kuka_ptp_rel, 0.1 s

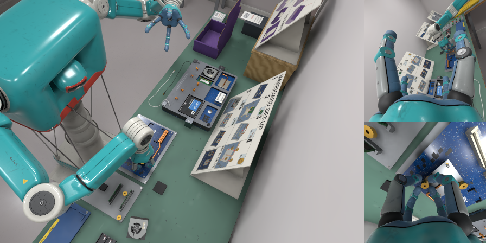R joints 64 37 -54 101 -107 102 163, 451 -141 35, -1 0 -100, 7 100 0, 22, tips 0 -18 123, 16 0 122, 0 18 122, -21 0 123. L joints 17 58 16 128 -58 55 -118, 381 231 315, 31 -95 -7, -95 -31 5, 126, tips 0 73 123, 73 0 123, 0 -73 123, -73 0 123. Torso joints 377. Base. Camera 661 -440 866, -14 53 -84, 92 37 8

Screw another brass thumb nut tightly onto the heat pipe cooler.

R: GRIP(26.9)
R: SET_thumb({thumb_x 0.0, thumb_y -0.9, thumb_z 1.0})
